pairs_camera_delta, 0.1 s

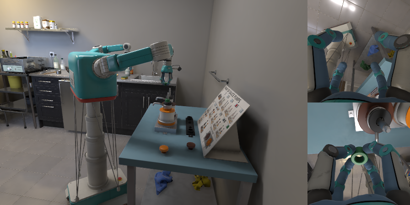R 88 -136 1267, -4 95 30, -86 12 -50, 22, tips 0 -16 123, 18 0 123, 0 20 123, -18 0 122. L -267 -336 1796, -4 95 30, 50 -24 83, 70, tips 0 42 123, 41 0 123, 0 -41 123, -42 0 123. Base. Camera 500, 4 -95 -29

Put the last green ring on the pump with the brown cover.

R: position x=+15 y=-14 z=-40 rotation rx=-0.2 ry=+0.0 rz=+0.1 grip=-15 thumb thumb_x=+0 thumb_y=+8 thumb_z=-4 index index_x=-12 index_y=+0 index_z=-5 middle middle_x=+0 middle_y=-13 middle_z=-6 ring ring_x=+10 ring_y=+0 ring_z=-5 | L: position x=+0 y=+0 z=+0 thumb thumb_x=+0 thumb_y=+0 thumb_z=+0 index index_x=+0 index_y=+0 index_z=+0 middle middle_x=+0 middle_y=+0 middle_z=+0 ring ring_x=+0 ring_y=+0 ring_z=+0
